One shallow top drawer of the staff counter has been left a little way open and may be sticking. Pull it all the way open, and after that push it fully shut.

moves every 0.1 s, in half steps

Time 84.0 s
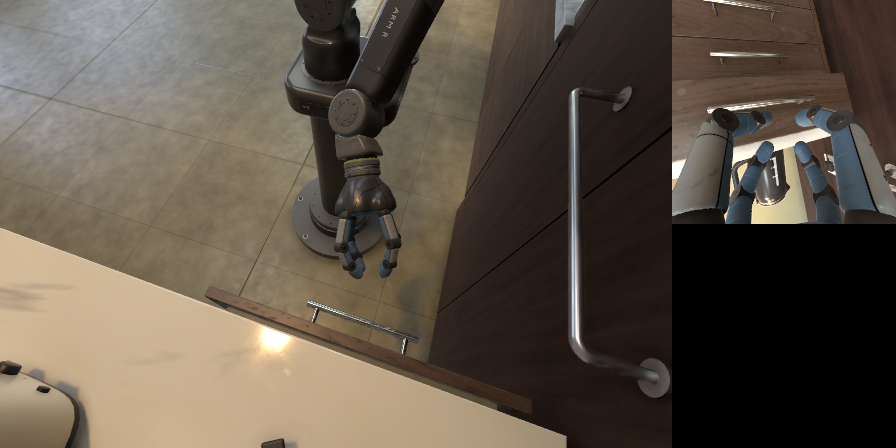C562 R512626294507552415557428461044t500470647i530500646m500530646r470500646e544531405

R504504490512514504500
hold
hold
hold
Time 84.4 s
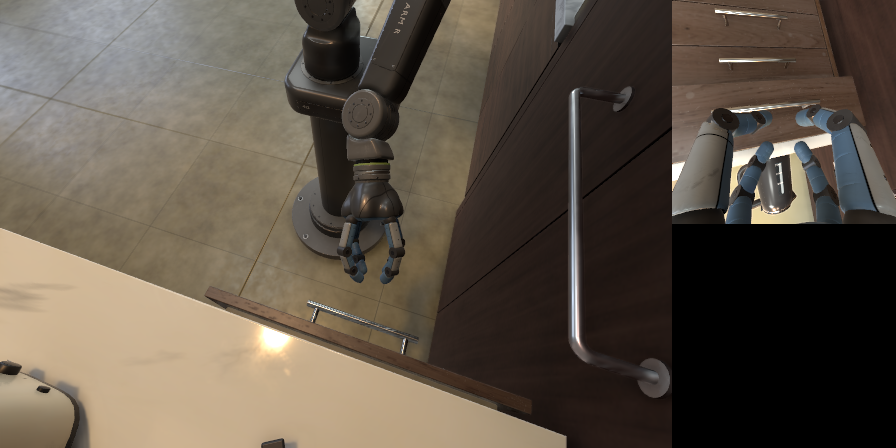C562 R513626293501556417556431454044t500470647i530500646m500530646r470500646e544531406

hold
R500502498
R500508490
R500516476
R499532455
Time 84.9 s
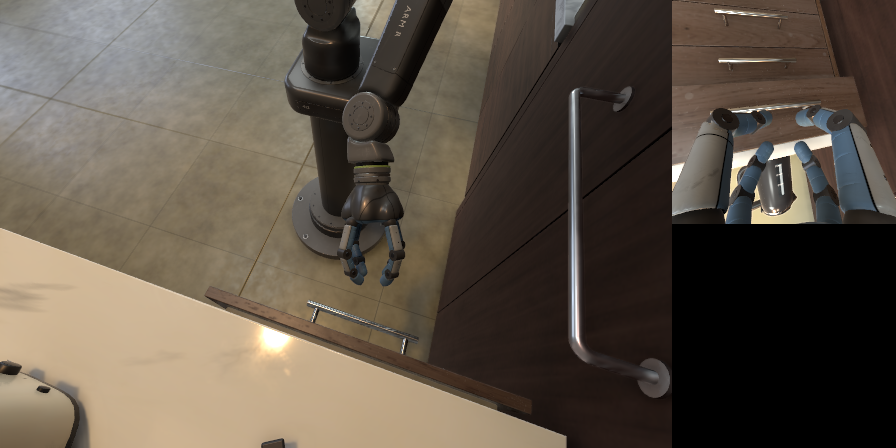C562 R513627292501556417556431454044t500470647i530500646m500530646r470500646e544532405

R499546435
R498554425500500502500
R499556421t500503500i498500500m500498500r502500500
R500552427t500505500i496500500m500496500r504500500
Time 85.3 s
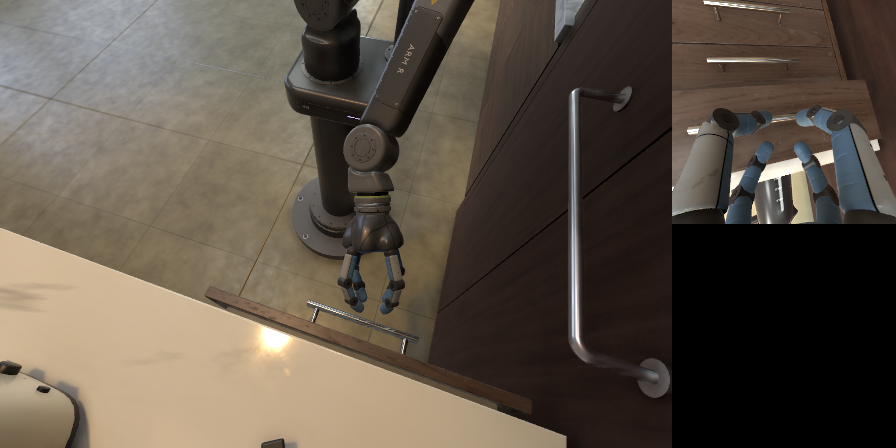C562 R513634281501556417556432454043t500471647i530500646m500530646r470500646e546541394

R498546437t500505500
R498536451t500505500i496500500m500496500r504500500
R498524465t500505500i496500500m500496500r504500500
R501514480t500505500i496500500m500496500r504500500
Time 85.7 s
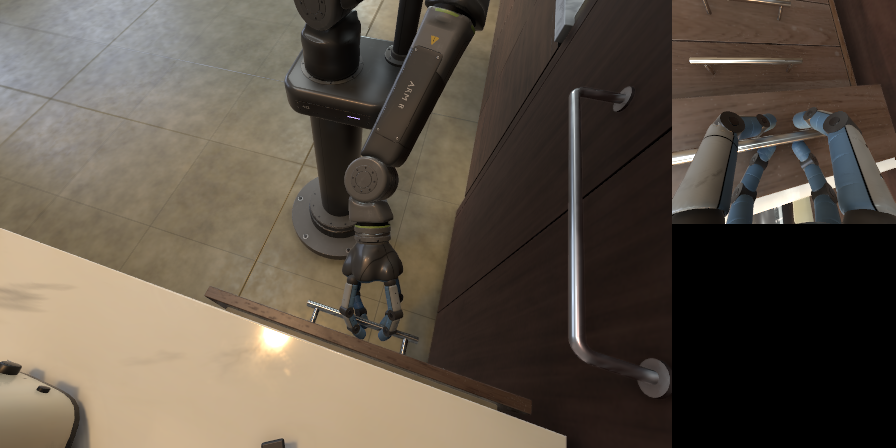C562 R513641272501556417557432454032t500477647i525500646m500525646r475500646e546548387

R501506492t500505500i496500500m500495500r505500500
R504502503502500498500t500505500i495500500m500495500r505500500
R504500513t500505500i495500500m500495500r505500500
R508500526506502499500t500505500i495500500m500495500r505500500
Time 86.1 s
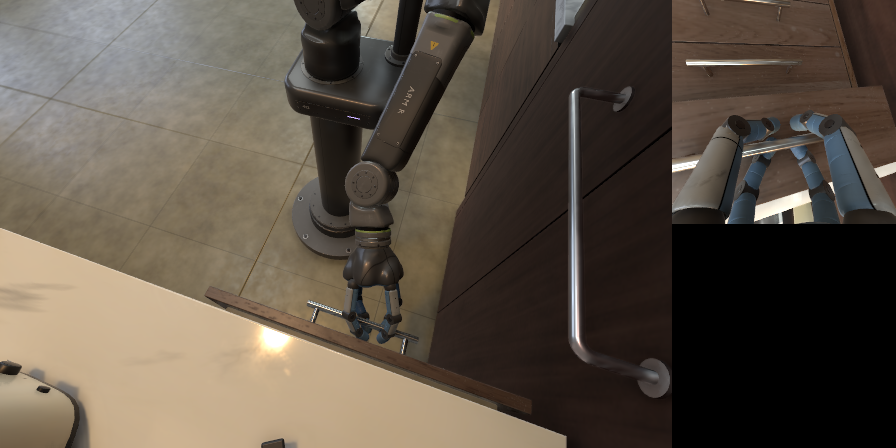C562 R513642272501557418556432453021t500483647i520500647m500520647r480500647e546548386

R513500541508502499500t500505500i495500500m500495500r505500500
R522500562512504498500t500505500i495500500m501494499r505500500
R531502584518504499500t500505500i495500500m503497498r501500499
R540502610523504498500t500505500i495500500
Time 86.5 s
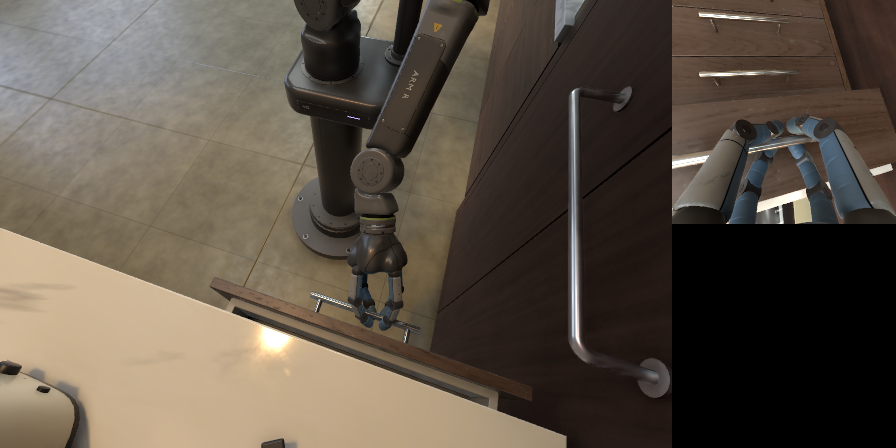C562 R515641280500561421555434449016t500489647i515500647m497521649r481501648e546543391

R546504627529506497500t500505500i495500500
R550504640531506497500t500505500i495500500m503496498
R551502646533506497500i494500500
R552502649533506497500i494499499m503496498
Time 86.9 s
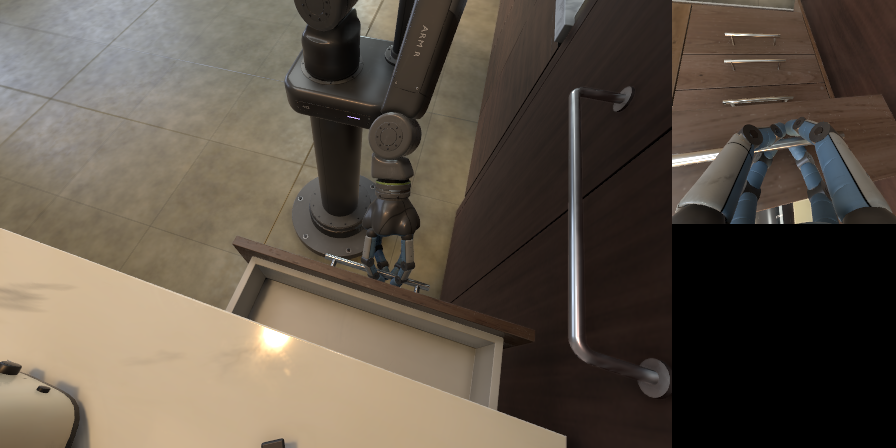C562 R522642300498572431552441438013t500494647i511501648m497522648r480501647e541530403

R552502649533504497500t500502499i496499498
R551504646533504497500t500505498i493499496m503491497r506498498
R551502646533504499500t500505497r506499497
R551502644533504499500m503492497
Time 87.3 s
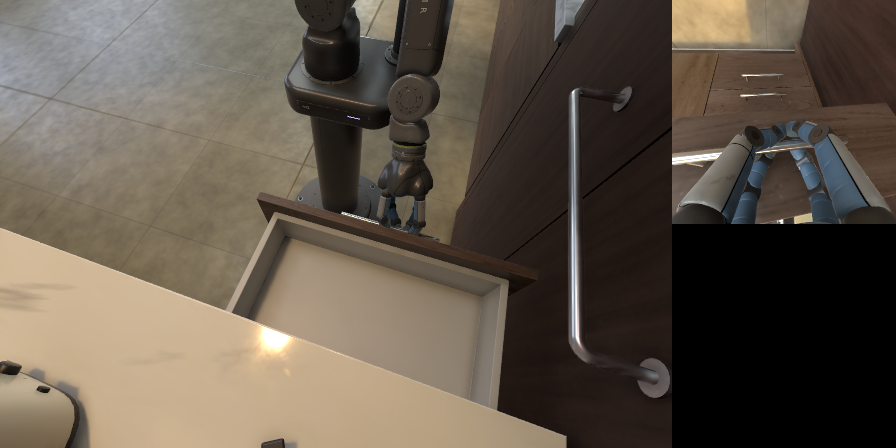C562 R530642323498583444549452427008t500496647i510502647m497520647r483501646e531518414

R549500644533504499500t500503498r504499498
R547500642531504499500i495498497e437462550
R548500638531504499500e451472551
R545500629529504499500t500502498e464480549
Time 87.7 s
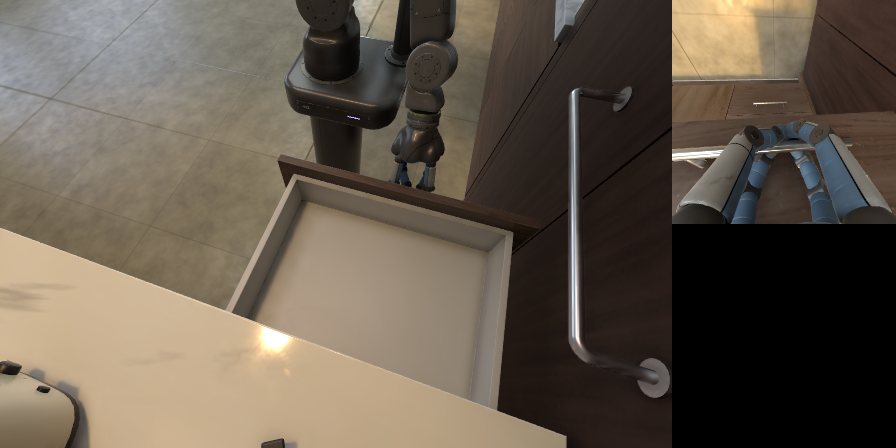C562 R537642345497591458547465419005t500496646i510503647m498517646r484501645e521512422

R541500618527504498500e471484542
R534500601525502498500e476488535
R529500584520502499500e481492527
R521500566516502499500t500502499e487494520
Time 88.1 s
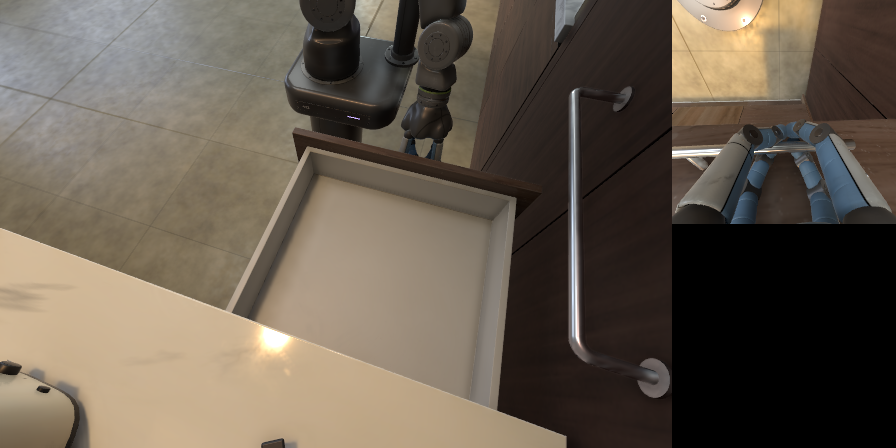C562 R543643362497596471546475415005t500496646i510503647m499516645r485501645e517510428

R518500550i496498498
R512500536506500499500
R510500526
R505500517t500501499
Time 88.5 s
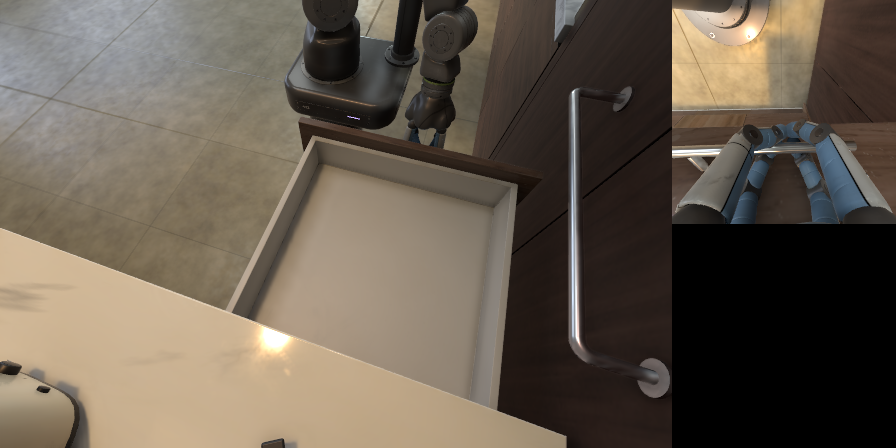C562 R545643369497597475545479413004t500496646i510503647m499516645r485501645e516509430

Ri496499498
hold
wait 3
R502500502
R503500507
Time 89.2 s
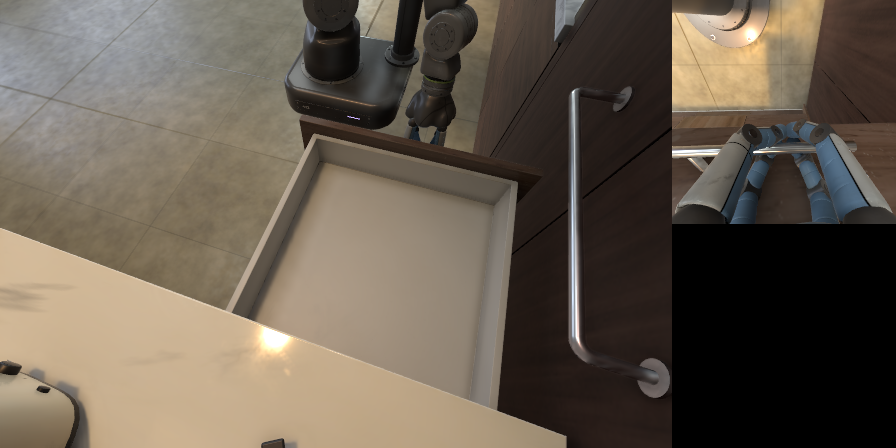C562 R545643370497597476545480413005t500495645i510503647m499516645r485501645e515509431

R504500513
R506500515
R505500517r503498499
R507500519t500501499i497499498
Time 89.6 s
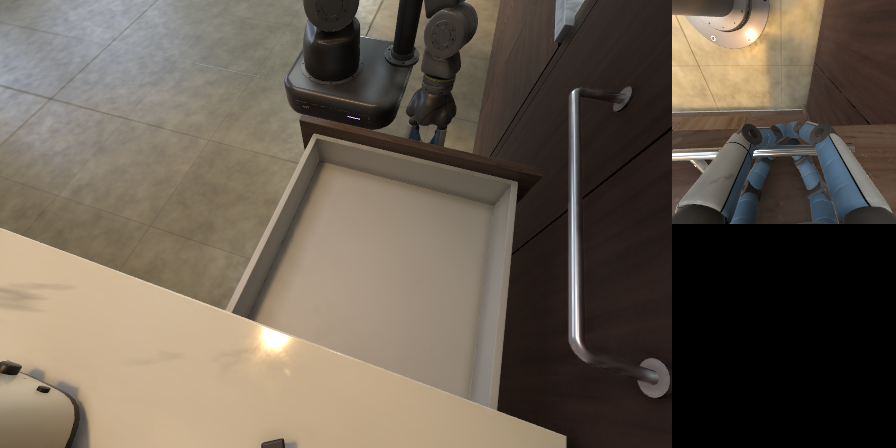C562 R546643372497597476545480413009t500495645i510503647m496520647r482504646e515509431

R500500498
R499500494
hold
hold
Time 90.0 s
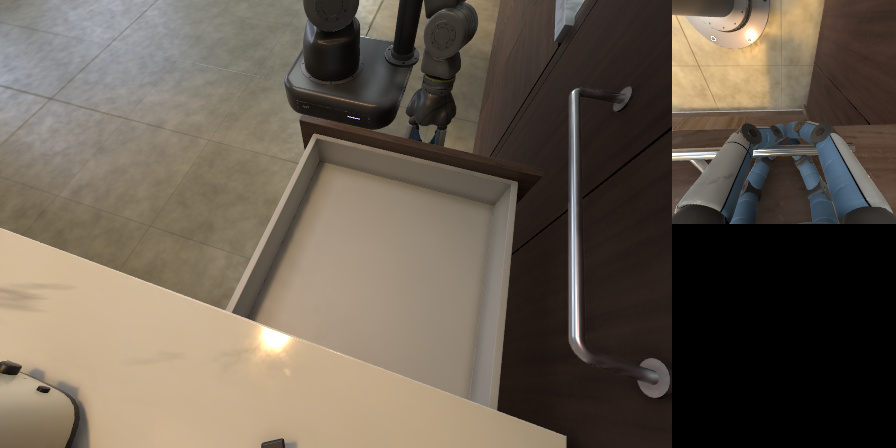C562 R546643371497597476545480413008t500495645i510503646m497519646r483503646e515509431

hold
hold
R497500491
R493500479t500496500i502499499m503498499r502497499
R485500455494500501500t500486501i510499501m503502500r497498500
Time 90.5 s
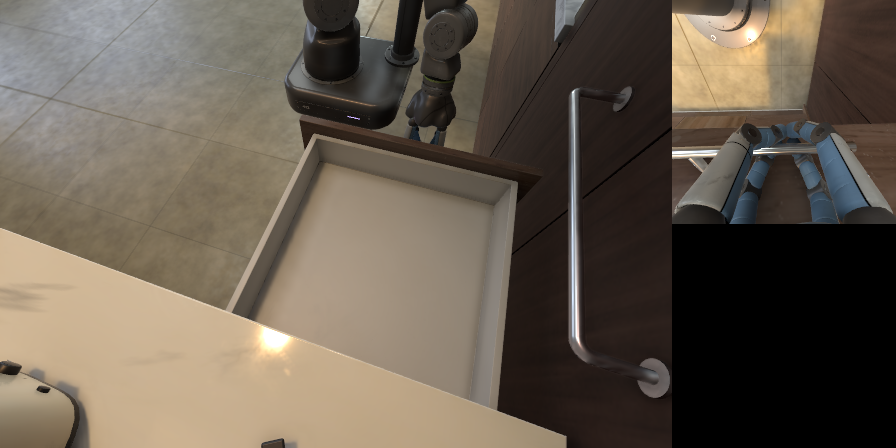C562 R545643370497597476545480413006t500495645i511503646m499517646r485501645e515509431

R476500427486500500500t500482501i515499501m501506501r493499501
R466500399480498501500t500484501r492500501
R456498375473498502500m499506501r491502502
R450498362471496501500t500497500i503499500m499504501r492502502
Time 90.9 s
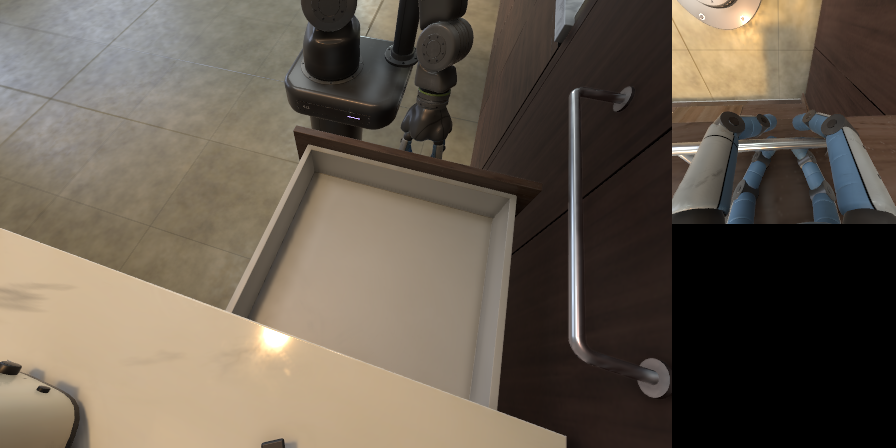C562 R541643357497594467546472416030t500476646i524502647m500522646r481498646e521511428

R449498358469496501500i500499500m500502500r493502502
R447498353467496501500t500501500r493503501
R447498353467496503500
R447498353467494503500
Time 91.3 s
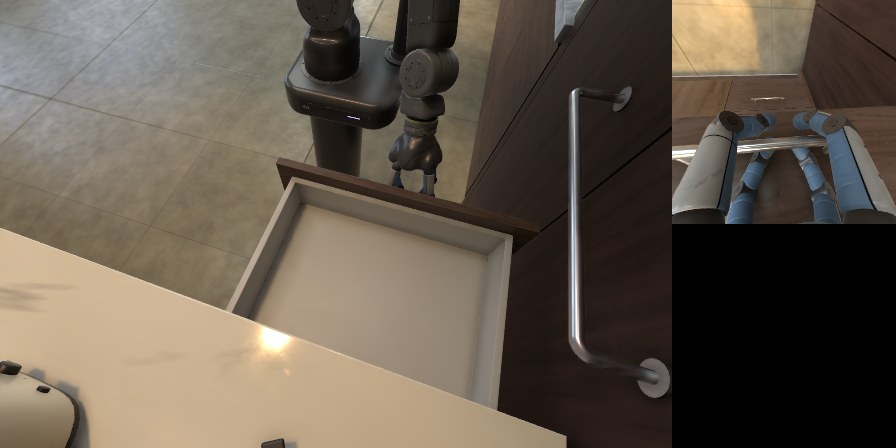C562 R534643334497588452547459422031t500476646i524501647m500523646r479498646e528515420

R449498356467494503500i499499500r493504502
R449500356467494503500m500499500r494505502
R449500358469494503500r494505502e524548415
R449500358469492503500r494505502
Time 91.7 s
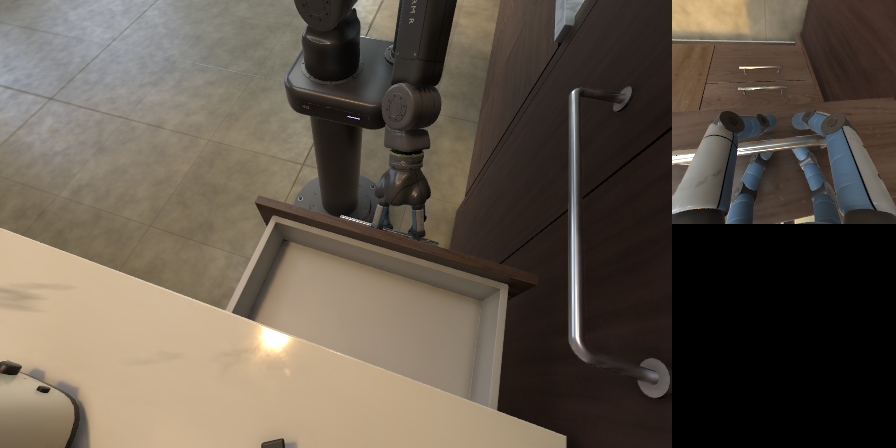C562 R526642311497578438550447432031t500476646i524500647m500523646r477499646e532521407

R449500358469492503500
R449500358469492503500e528572415
R449500358469492503500r495505501e540588419
R449500358469492505500e547604423
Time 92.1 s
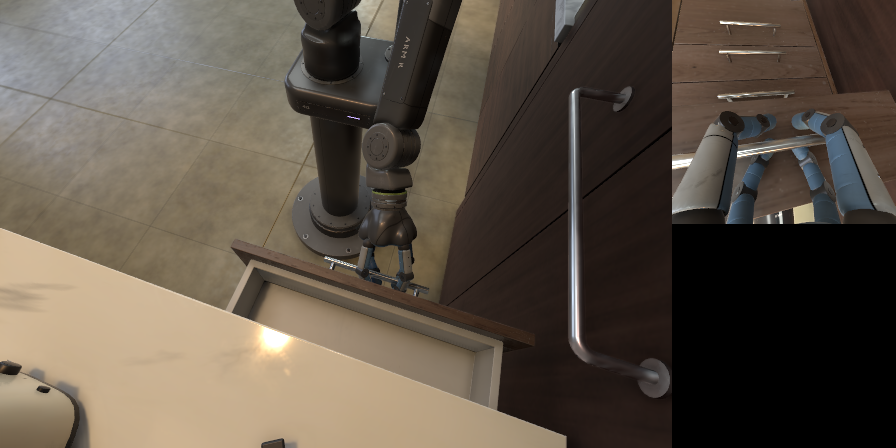C562 R518642289499567426553437443030t500477646i523500647m500523646r477500646e537532394

R450500360469492505500r495505502e537608423
R454500365471492505500e521604424
R456500373473492504500
R463500391477492504500r495503502
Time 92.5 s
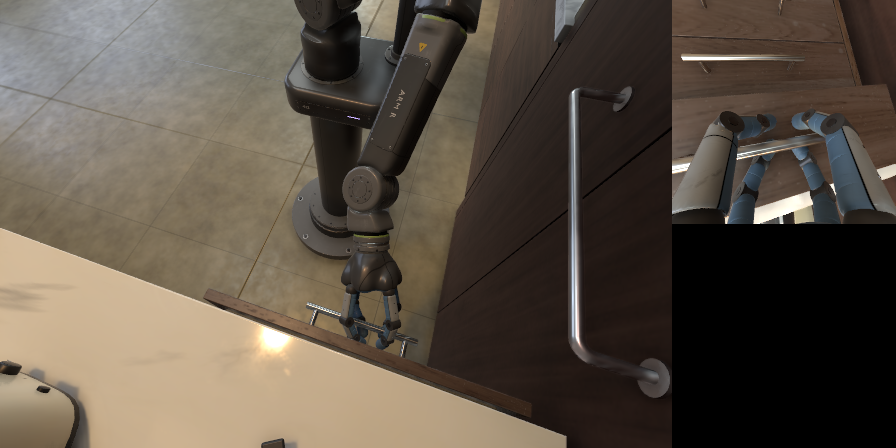C562 R511642267501554416557431456030t500477646i523500647m500523646r477502647e541548382

R470500412481494503500r495502502
R478500438486496502500r496501502
R485500457
R489502470r499499500
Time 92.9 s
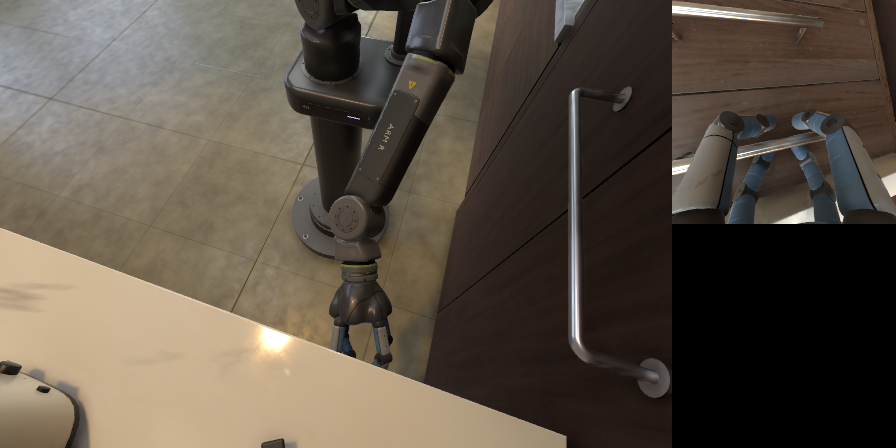C562 R507641255503547412559428464030t500477646i523500647m500523646r473503648e539557375

R492502476r503497498
Rr501497499
Rr498497501
Rr495498503
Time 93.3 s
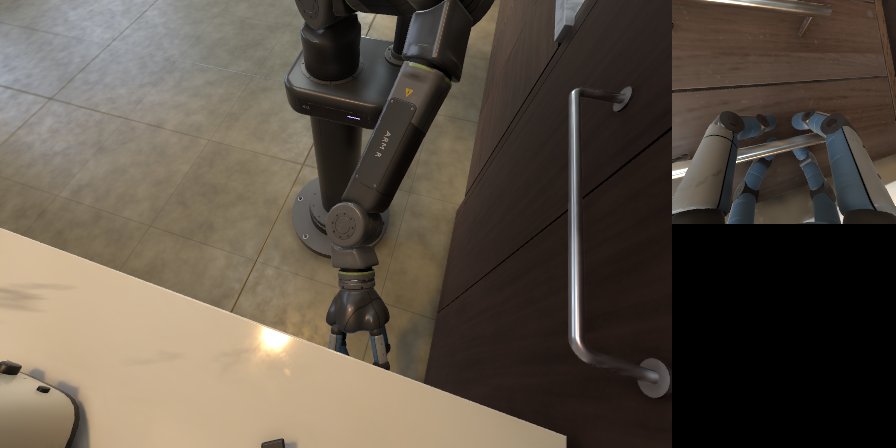C562 R506641252502546411559427464030t500476646i523500647m500523646r482500644e538558374

R499502496r493499504
Rr491499504
Rr489500505
Rt500497500i503500499m500504500r484500505
R500502502t500492500i508500499m500509500r476500505
R503502507i508500500r473500505
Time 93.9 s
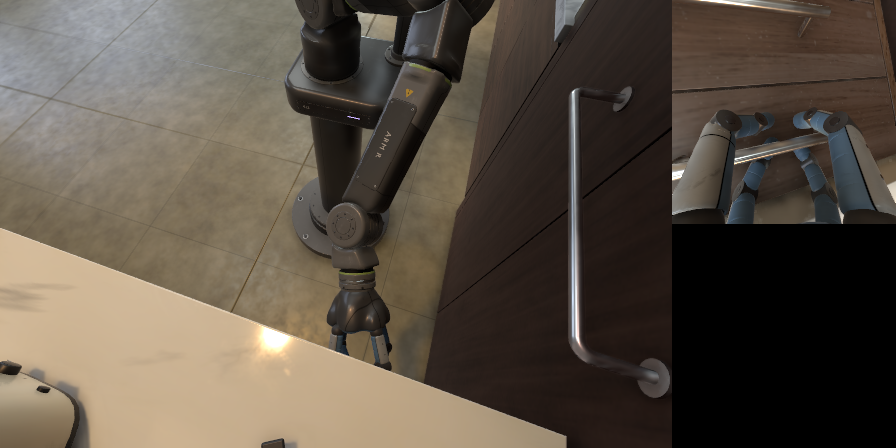C562 R507641252503546411559427465040t500472646i527500646m500527646r480499644e538558374

R502498514r472501505
R499494520r473501504
R499488532t500499500i502500500m500502500r474501504
R500480547t500497500i503500500m500503500r476501502
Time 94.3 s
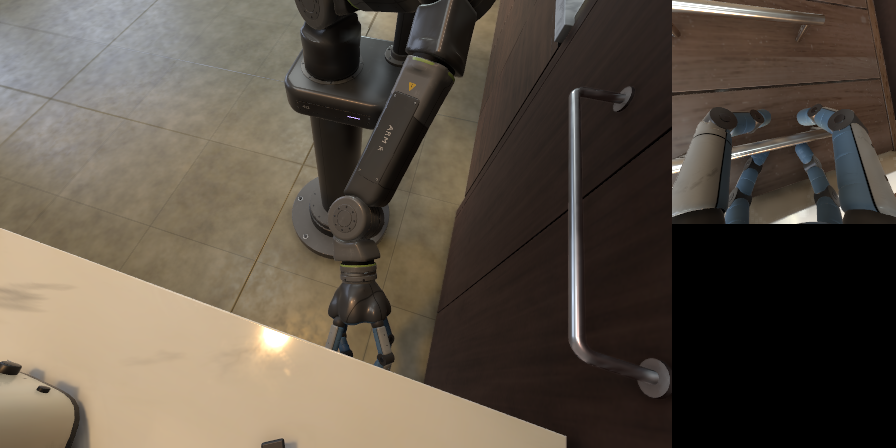C562 R507641256503546411559427464048t500468646i532500647m500532646r459499648e540557375

R504472572t500491500i509500500m500509500r476501500
R508466597t500496500i504500500m500504500r491501500
R515464616t500493500i508500500m500508500r505500499
R516464624t500490500i510500500m500510500r507500499e529432584
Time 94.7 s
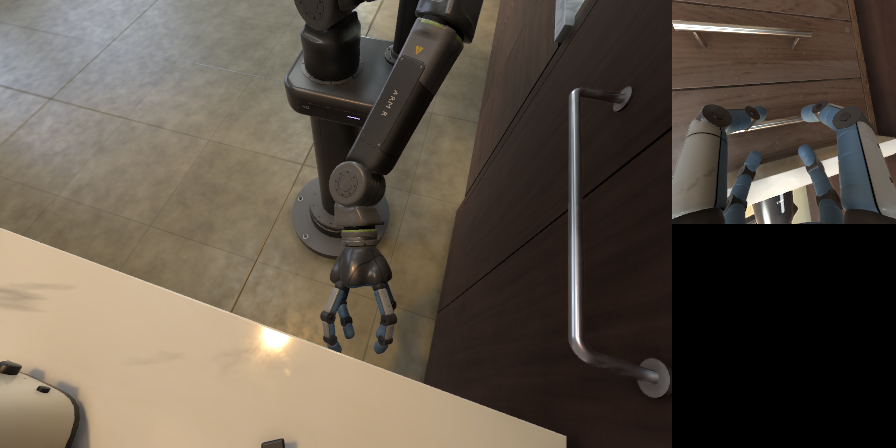C562 R508635270503546411559427464062t500461646i539500647m500539647r448500648e544549384

R517470614t500485500i516500500m500515500r501500499e523440579
R516478596t500487500m500513500r496500499e517452568
R511486569i509500500
R509492546
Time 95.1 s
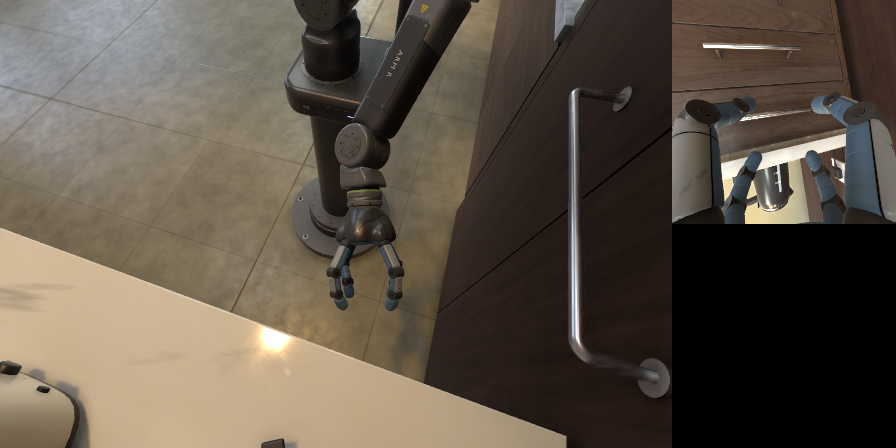C562 R511632285503546411559428464090t500447646i553500647m500553647r446500646e547541395

hold
hold
hold
R500500502
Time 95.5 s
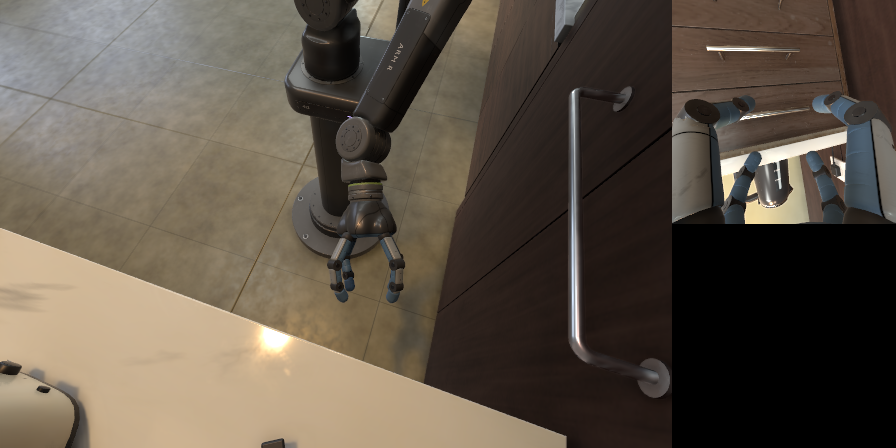C562 R511631287503546411559427464091t500446646i554500647m500553647r446500646e548540397

hold
hold
hold
hold
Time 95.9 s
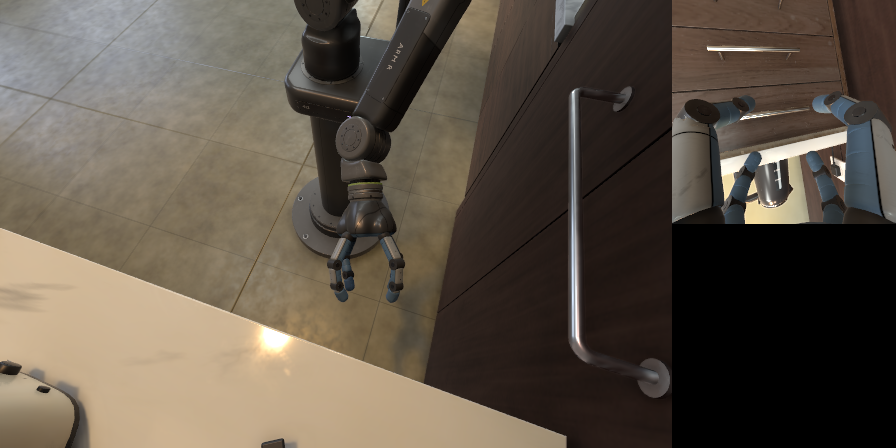C562 R511631287503546411559427464091t500446646i554500647m500553647r446500646e548540397

hold
hold
hold
hold
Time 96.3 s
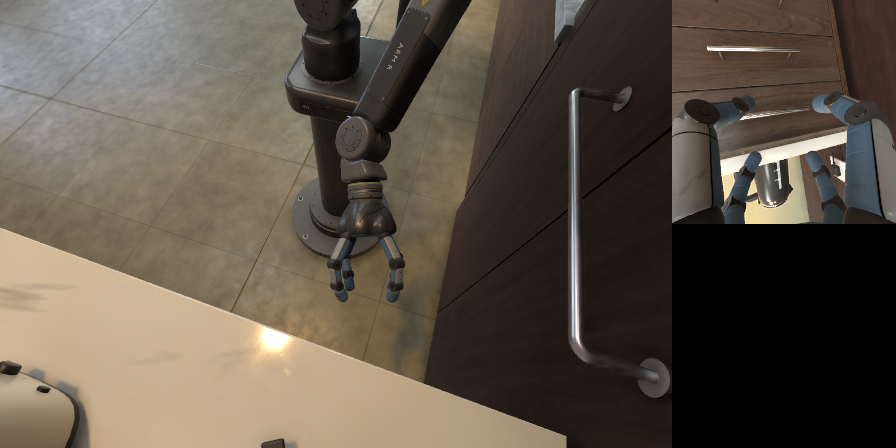C562 R511631287503546411559427464091t500446646i554500647m500553647r446500646e548540397

done
